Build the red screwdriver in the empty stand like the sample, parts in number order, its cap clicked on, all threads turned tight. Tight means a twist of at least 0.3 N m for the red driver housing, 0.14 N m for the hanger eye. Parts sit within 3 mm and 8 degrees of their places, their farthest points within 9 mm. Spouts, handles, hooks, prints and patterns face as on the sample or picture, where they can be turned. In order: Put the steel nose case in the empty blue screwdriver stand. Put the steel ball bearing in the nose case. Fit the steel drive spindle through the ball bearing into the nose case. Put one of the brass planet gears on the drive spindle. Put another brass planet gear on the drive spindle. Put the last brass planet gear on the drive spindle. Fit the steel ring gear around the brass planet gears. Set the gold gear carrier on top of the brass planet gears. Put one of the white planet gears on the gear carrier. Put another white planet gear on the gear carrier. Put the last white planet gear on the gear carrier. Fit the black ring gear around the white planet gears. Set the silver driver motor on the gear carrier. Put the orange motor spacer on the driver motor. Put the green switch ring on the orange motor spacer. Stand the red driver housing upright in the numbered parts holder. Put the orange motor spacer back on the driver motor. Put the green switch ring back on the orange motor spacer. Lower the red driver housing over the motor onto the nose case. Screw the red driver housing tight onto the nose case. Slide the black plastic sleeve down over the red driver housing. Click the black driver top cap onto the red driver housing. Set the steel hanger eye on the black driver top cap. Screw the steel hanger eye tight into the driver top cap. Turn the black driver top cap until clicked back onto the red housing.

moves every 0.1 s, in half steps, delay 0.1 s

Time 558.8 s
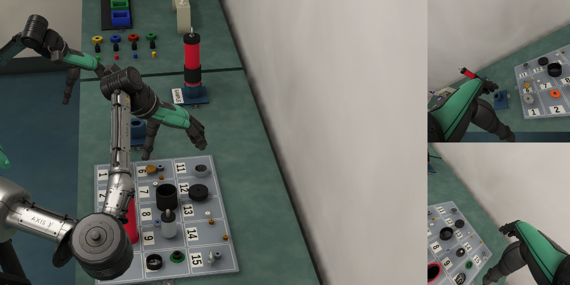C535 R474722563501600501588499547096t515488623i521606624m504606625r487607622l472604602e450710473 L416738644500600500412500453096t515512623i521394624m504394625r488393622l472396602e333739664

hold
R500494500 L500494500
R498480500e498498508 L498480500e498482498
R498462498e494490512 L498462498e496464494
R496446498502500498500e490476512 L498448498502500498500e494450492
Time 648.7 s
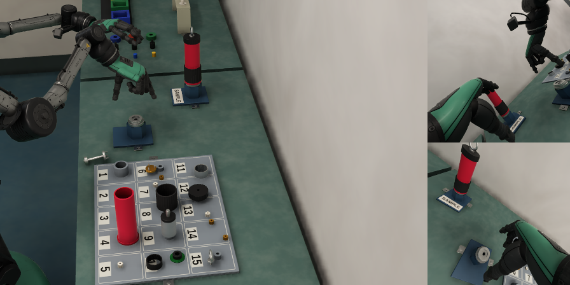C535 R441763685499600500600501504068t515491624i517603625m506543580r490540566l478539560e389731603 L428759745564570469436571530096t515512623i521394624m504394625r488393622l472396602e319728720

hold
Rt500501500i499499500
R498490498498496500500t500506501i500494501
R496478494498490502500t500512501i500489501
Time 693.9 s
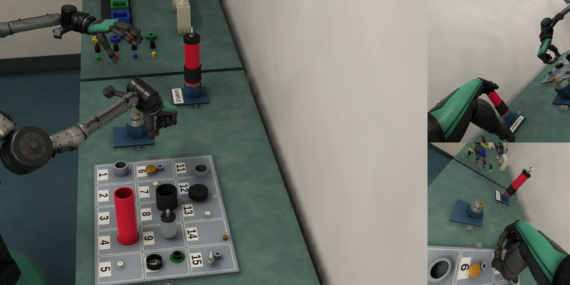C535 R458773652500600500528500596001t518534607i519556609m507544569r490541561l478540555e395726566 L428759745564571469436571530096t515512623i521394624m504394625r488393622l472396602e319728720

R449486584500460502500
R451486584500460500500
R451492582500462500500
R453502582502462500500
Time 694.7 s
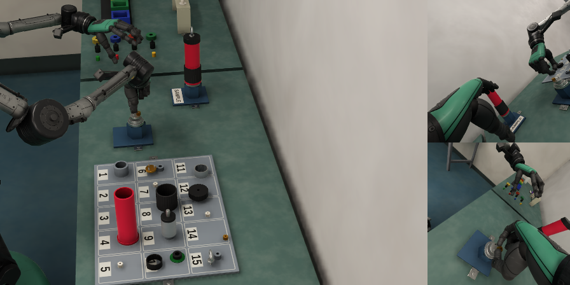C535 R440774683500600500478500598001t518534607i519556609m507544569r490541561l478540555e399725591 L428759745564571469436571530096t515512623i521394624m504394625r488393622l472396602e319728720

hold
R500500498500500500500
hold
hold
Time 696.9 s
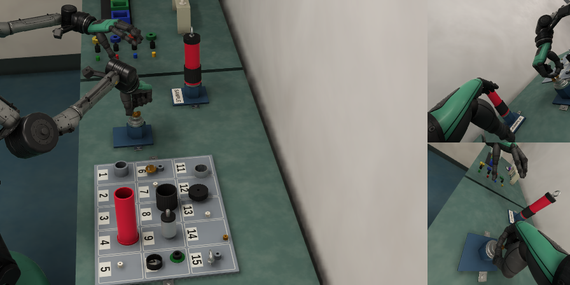C535 R440776683500600500523500597000t518540607i519552608m506543574r490540566l479539559e393731587 L428759745564571469436571530096t515512623i521394624m504394625r488393622l472396602e319728720

Rt500502499i500497499m500500499r500500499l500500499
Rm500500497r500500497l500500498
Rl500500497
R500496500m500500497r500500497
R500494500r500501498l501501498
Rm500500498r500501498
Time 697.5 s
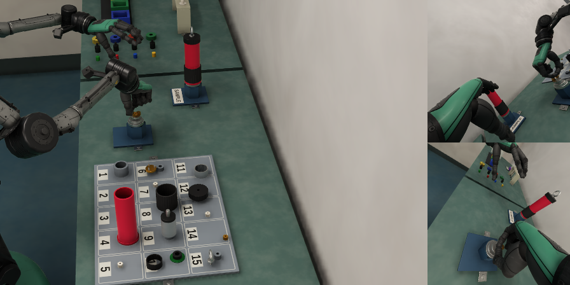C535 R440776683500600500523500597000t517540606i519551608m506543570r490540563l478539557e393731587 L428759745564571469436571530096t515512623i521394624m504394625r488393622l472396602e319728720

hold
Rl500500499
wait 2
Rt500499499i500502499m500500501r500500501l500500501
Rt500493501i499510500m500499503r500499503l500500502
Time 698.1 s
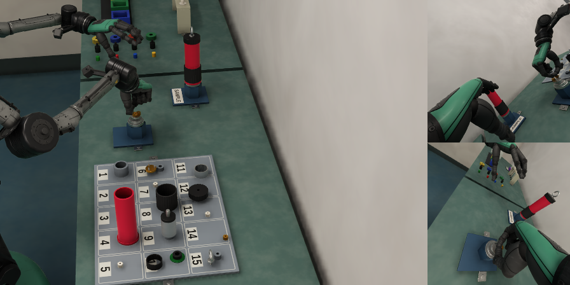C535 R440776683500600500523500597000t517539606i519551608m506543568r490541561l478540555e394731586 L428759745564571469436571530096t515512623i521394624m504394625r488393622l472396602e319728720

Rt500489501i498514500m500500505r500499505
Rm500500505l500500502
Rm500500502
Rt500498499m500501501l500500502
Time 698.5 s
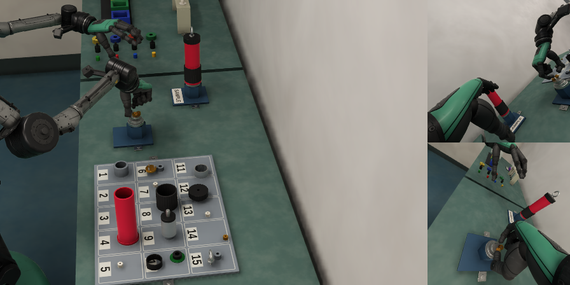C535 R440776683500600500523500597010t517529607i517565608m506543574r490540566l478540557e394731587 L428759745564571469436571530096t515512623i521394624m504394625r488393622l472396602e319728720

hold
hold
Rl501499501
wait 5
R502500498500500506500
R504500498503498514500
R506500500505498520500
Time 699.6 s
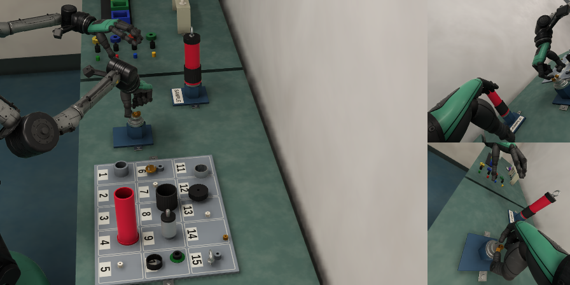C535 R440776683497600500523500597012t517528606i517566608m506544574r490540566l479539560e394730587 L428759745564570469436571530096t515512623i521394624m504394625r488393622l472396602e319728720

R506500500505496522500
R506502498505496524500
R508502498505498524500
R506504498505498524500
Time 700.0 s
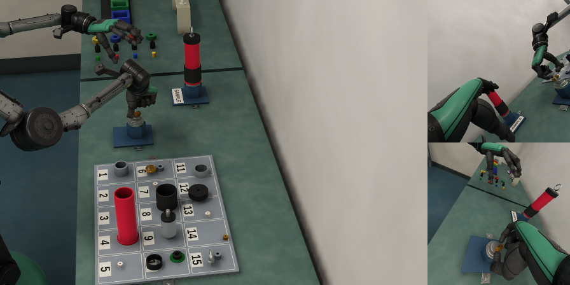C535 R441776683481598504520500598012t517528606i517566608m506544574r490540566l479539560e396729590 L428759745564571469436571530096t515512623i521394624m504394625r488393622l472396602e319728720

R508502498505498522500
R504506498505498518500
R502506500502498512500
R500506498
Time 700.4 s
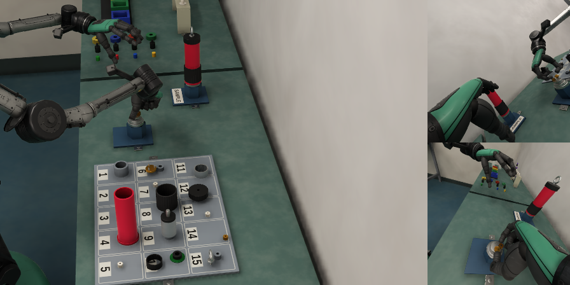C535 R441777683467594507519500598012t517528606i517566608m506544574r490540566l479539560e397726594 L428759745564571469436571530096t515512623i521394624m504394625r488393622l472396602e319728720

hold
R500500500
hold
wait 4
R500500500504498500500i500499499
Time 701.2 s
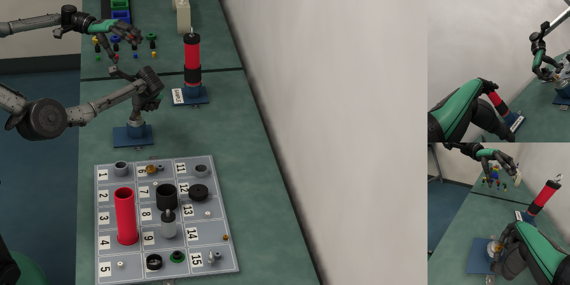C535 R441778683466594506518500598012t517528606i517566608m506544574r490540566l479539560e398726595 L428759745564571469436571530096t515512623i521394624m504394625r488393622l472396602e319728720

R500500500506494498500t500505499i501495498m500500499r500501499l500500499
R500500498508492498500t500502500i500498500m500499500r500501500l501500500
R500498498510490500500t500504499i500496499l500500499
R500500498510492500500t501510496i502491496m500500497r500500498l500500498
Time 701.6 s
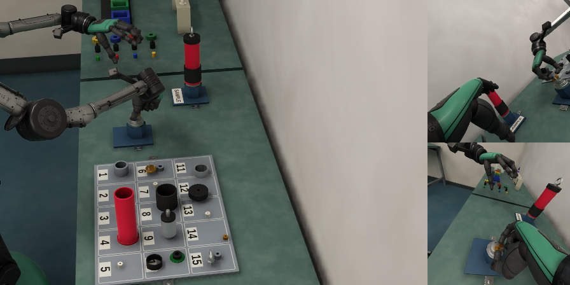C535 R441778683467594509514496599007t517531606i518563607m506543574r490541566l479539559e398726595 L428759745564570469436571530096t515512623i521394624m504394625r488393622l472396602e319728720

R500500502508492498500t500499500i500499500m500501500r500499500l500500501
Rt500497502i499503502r500500501l500500501
Rm500500502
hold
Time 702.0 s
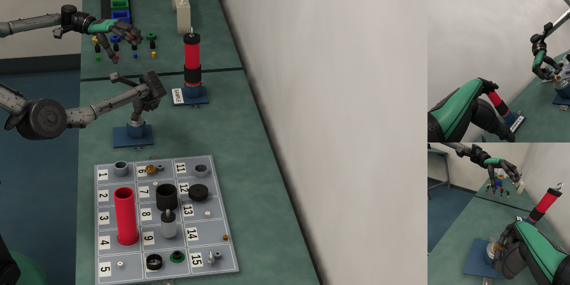C535 R441778683467594512510491599005t518532606i518561607m506544574r490540566l479539559e397726596 L428759745564571469436571530096t515512623i521394624m504394625r488393622l472396602e319728720

hold
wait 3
R502478496500502500500t500497500i500503500
R506458488498506500500
R520454459492516498500
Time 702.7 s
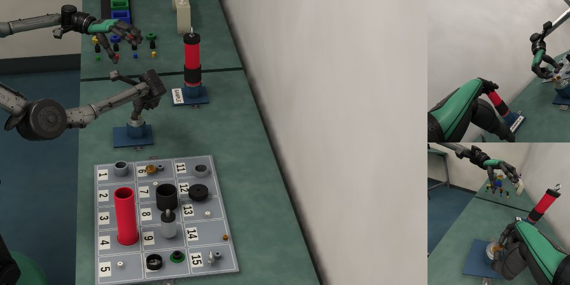C535 R442775682468594512511491599009t518530606i518564608m506543574r490540566l479539559e398726595 L428759745564570469436571530096t515512623i521394624m504394625r488393622l472396602e319728720

R535468431488528498500
R547484414486536497500
R549498410486536497500
R549508410486536497500
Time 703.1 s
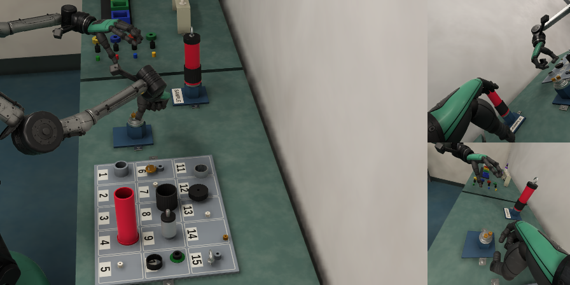C535 R449770668472595510530499595011t518529606i518565608m506543574r490540566l479539559e398727583 L428759745564570469436571530096t515512623i521394624m504394625r488393622l472396602e319728720

R549512412486538497500
R549512412488538496500
R549512412488538494500
R549512412488538494500
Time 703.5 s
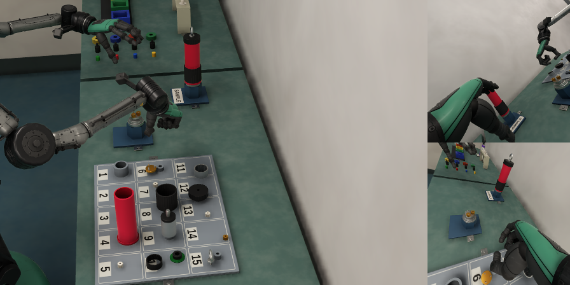C535 R460772650476597509555506584011t518529606i518565608m506543574r490540566l479539559e396727571 L428759745564570469436571530096t515512623i521394624m504394625r488393622l472396602e319728720

R547512412488538494500
R549512410490538494500
R549512412490538494500
R549512412490538494500
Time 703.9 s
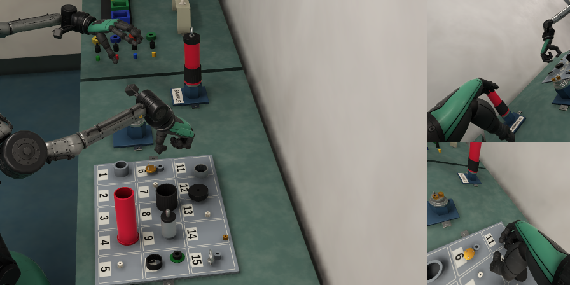C535 R470775632482598507575509565011t518529606i518565608m506543574r490540566l479539559e394726562 L428759745564570469436571530096t515512623i521394624m504394625r488393622l472396602e319728720

R549512412490538494500
R549512412490538494500
R549512412492538492500
R549512410492538492500
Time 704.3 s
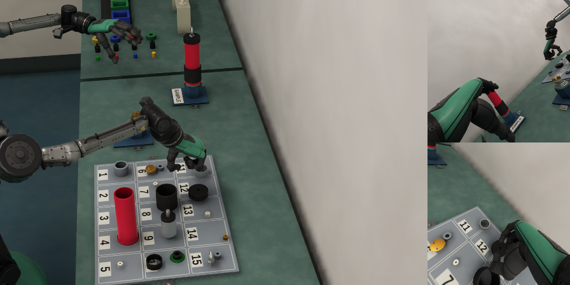C535 R480777614487599505590510542011t518529606i518565608m506543574r490540566l479539559e393725556 L428759745564570469436571530096t515512623i521394624m504394625r488393622l472396602e319728720

R549510412492540492500
R549512412494540494500
R549514412494538492500
R549516412494538492500
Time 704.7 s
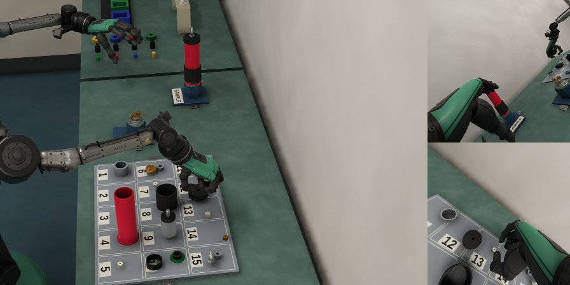C535 R490780595492600503599507514011t518529606i518565608m506543574r490540566l479539559e393724554 L428759745564570469436571530096t515512623i521394624m504394625r488393622l472396602e319728720

R547518414494538492500
R547528416496538492500
R543538424496534492500
R530542449496524494500
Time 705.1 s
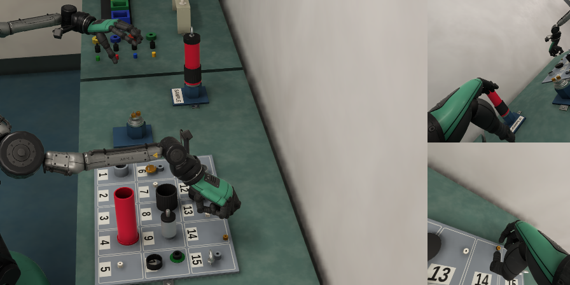C535 R500785577498600501599502488011t518529606i518565608m506543574r490540566l479539559e395723557 L428759745564571469436571530096t515512623i521394624m504394625r488393622l472396602e319728720

R515540473498512496500
R504526492498504498500
hold
hold
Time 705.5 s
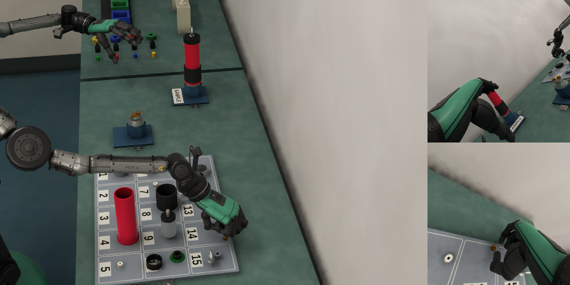C535 R503792572500600500598500479011t518529606i518565608m506543574r490540566l479539559e398722561 L428759745564571469436571530096t515512623i521394624m504394625r488393622l472396602e319728720

hold
hold
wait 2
R504512500
R508524500
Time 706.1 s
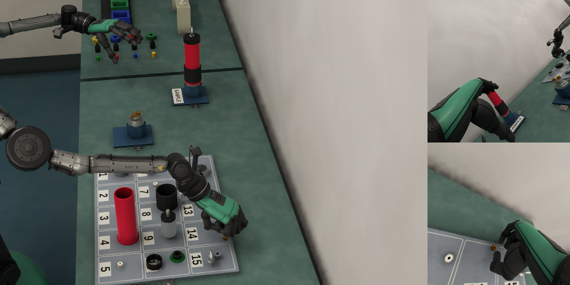C535 R503792572500600500598500479011t518529606i518565608m506543574r490540566l479539559e398722562 L428759745564571469436571530096t515512623i521394624m504394625r488393622l472396602e319728720

R506530502
R502524500
R500514500
hold
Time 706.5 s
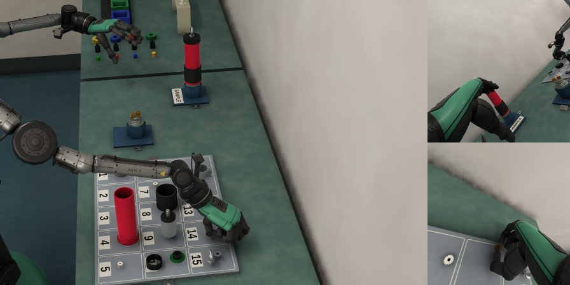C535 R504797572500600500598500479011t518529606i518565608m506543574r490540566l479539559e400721566 L428759745564571469436571530096t515512623i521394624m504394625r488393622l472396602e319728720

hold
hold
Rt500505500i500495500
hold
Ri501495500
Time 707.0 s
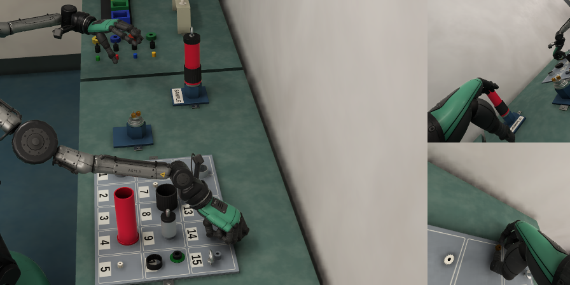C535 R504798572500600500598500479007t518531607i518563608m506543574r490540566l479539559e401721566 L428759745564571469436571530096t515512623i521394624m504394625r488393622l472396602e319728720

Rt500502500i501495500
Ri501495500
Rt500502500i500497500
Rt500500499i500499499m500500499r500500499
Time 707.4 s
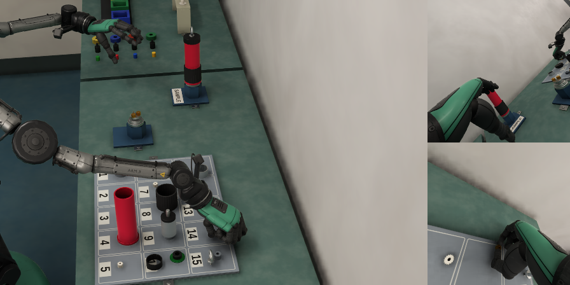C535 R504798572500600500598500479002t518533607i519558608m506543574r490540566l479539559e401721566 L428759745564571469436571530096t515512623i521394624m504394625r488393622l472396602e319728720

Rm500500497r500500497l500500498
Rt500502498i500497498
Ri500497499m500500497r500500497l501500497
Rm500500497r500500497l501501498
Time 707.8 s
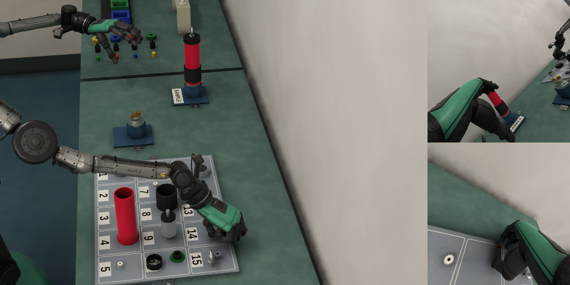C535 R504798572500600500598500479002t518534606i518557607m506543571r490540563l478539558e401721566 L428759745564571469436571530096t515512623i521394624m504394625r488393622l472396602e319728720

Rr500501498l500501498
Rt500501500
R498488504
R494470512500498500500
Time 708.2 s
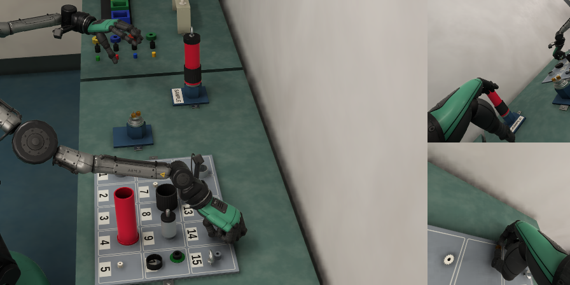C535 R504798572500600500598500479001t518534606i518557608m506543569r490541561l478540555e401721566 L428759745564571469436571530096t515512623i521394624m504394625r488393622l472396602e319728720

R481454533500494500500
R464448563502486500500e464516457
R449452586500480500500e465516461
R444462598500478500500
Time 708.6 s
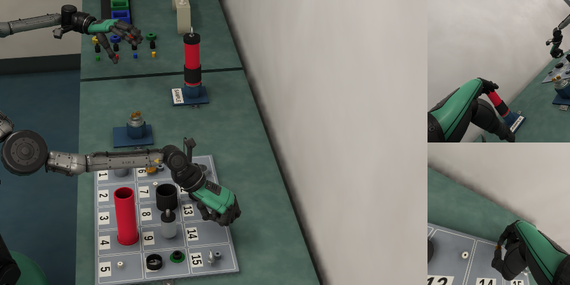C535 R500788581501600500599500486001t518534606i518557608m506543569r490541561l478540555e396724560 L428759745564571469436571530096t515512623i521394624m504394625r488393622l472396602e319728720

R442470602500478502500
R442476604502476502500
R442476604502476502500
R442476602500476502500
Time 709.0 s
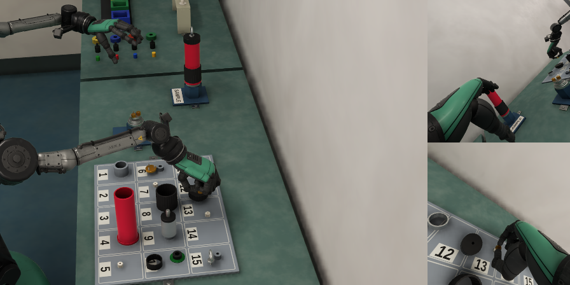C535 R488782602501600500600499502001t518534606i518557608m506543569r490541561l478540555e390727557 L428759745564570469436571530096t515512623i521394624m504394625r488393622l472396602e319728720

R442478602500476502500
R442476602500476500500
R442476604502478500500
R444476602502478500500e503508528
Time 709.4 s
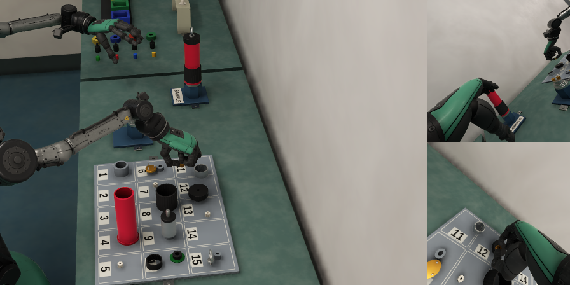C535 R476777623501600500598499518001t518534606i518557608m506543569r490541561l478540555e388730560 L428759745564571469436571530096t515512623i521394624m504394625r488393622l472396602e319728720

R444476602500476502500e507506532
R444476600500476502500e507506538
R442476602500478502500e506508544
R444476602500478500500
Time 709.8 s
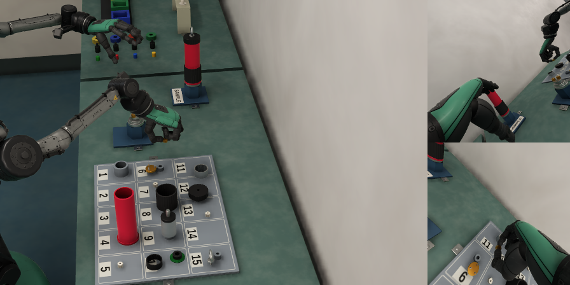C535 R464772644500600500594500534001t518534606i518557608m506543569r490541561l478540555e389732567 L428759745564571469436571530096t515512623i521394624m504394625r488393622l472396602e319728720

R444476602500476500500
R444476600502476500500
R442480600502478500500
R442486600500478502500
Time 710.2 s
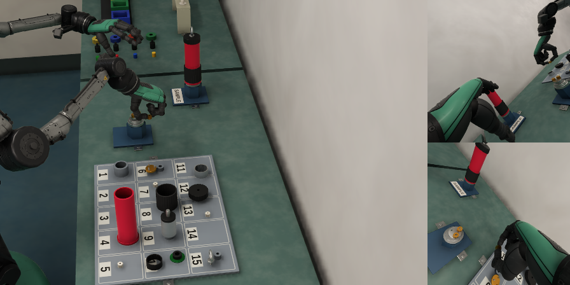C535 R453768665500600500587500549001t518534606i518557608m506543569r490541561l478540555e390733577 L428759745564571469436571530096t515512623i521394624m504394625r488393622l472396602e319728720

R446502596500478502500
R451524588500480500500
R462542567502484500500
R479546537
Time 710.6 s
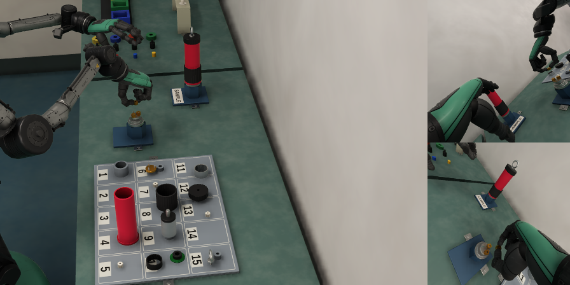C535 R442770684500600499579500561001t518534606i518557608m506543569r490541561l478540555e389734590 L428759745564571469436571530096t515512623i521394624m504394625r488393622l472396602e319728720

R492538510
R498520498
hold
hold
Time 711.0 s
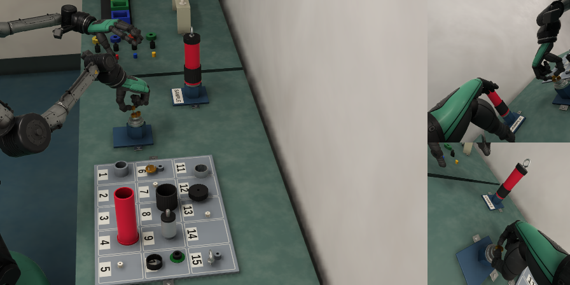C535 R440776687500600500578500563001t518534606i518557608m506543569r490541561l478540555e387734593 L428759745564571469436571530096t515512623i521394624m504394625r488393622l472396602e319728720

hold
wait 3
R500502500
R500504500
R500506500
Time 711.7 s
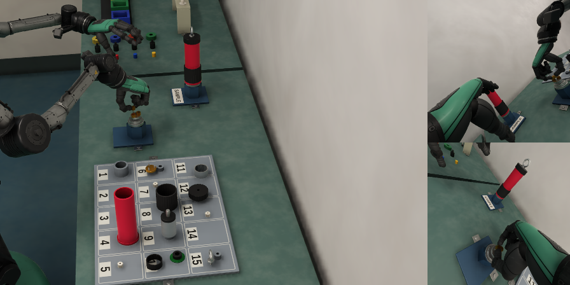C535 R440776687500600500578500563001t518534606i518557608m506543569r490541561l478540555e387735592 L428759745564570469436571530096t515512623i521394624m504394625r488393622l472396602e319728720

R500508500
R500508500
R500506500
hold
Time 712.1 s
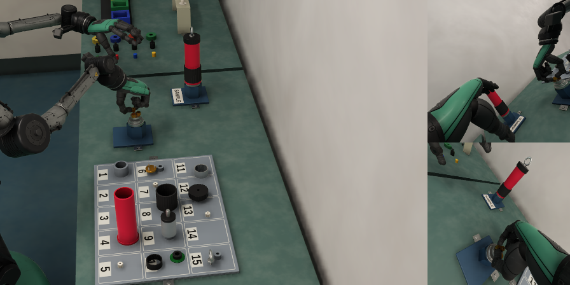C535 R440778687500600500578500563001t518534606i518557608m506543569r490541561l478540555e387735593 L428759745564570469436571530096t515512623i521394624m504394625r488393622l472396602e319728720

hold
hold
hold
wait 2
R500504500
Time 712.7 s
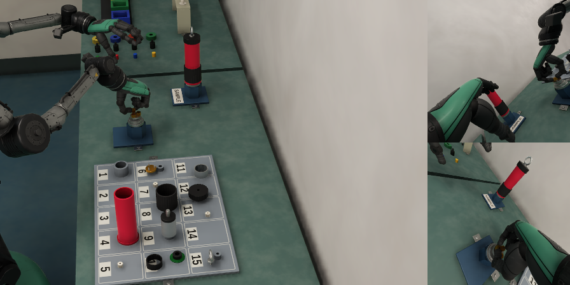C535 R440778687500600500578500563001t518534606i518557608m506543569r490541561l478540555e387735593 L428759745564570469436571530096t515512623i521394624m504394625r488393622l472396602e319728720

R500508500
hold
hold
hold
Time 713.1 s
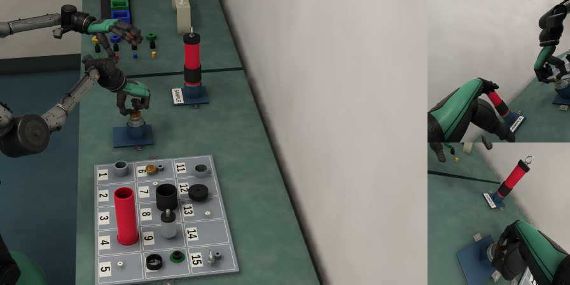C535 R440779687500600500578500563001t518534606i518557608m506543569r490541561l478540555e386735593 L428759745564570469436571530096t515512623i521394624m504394625r488393622l472396602e319728720

Rt500501500i500498499
Rt500500499i500499500
Rt500499500i500501500
Rt500498500i500502500
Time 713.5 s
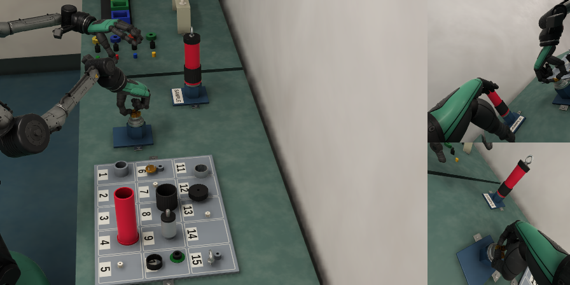C535 R440779687500600500578500563002t518533606i518557608m506543569r490541561l478540555e386735593 L428759745564571469436571530096t515512623i521394624m504394625r488393622l472396602e319728720

Rt500497500i500503500
Rt500497500i499503500
Rt500499500i499504500m500500503r500500502l500500502
Rm500500504r500499503
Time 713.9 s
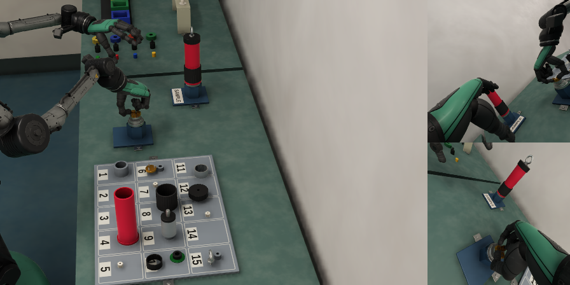C535 R440779687500600500578500563007t517530606i518561608m506543569r490541561l478540555e386735593 L428759745564571469436571530096t515512623i521394624m504394625r488393622l472396602e319728720

Rm500499503r500499503
Rm500500502r500500502l500500502
Rm500501502r500500502
hold
Rl501499501
R500488500
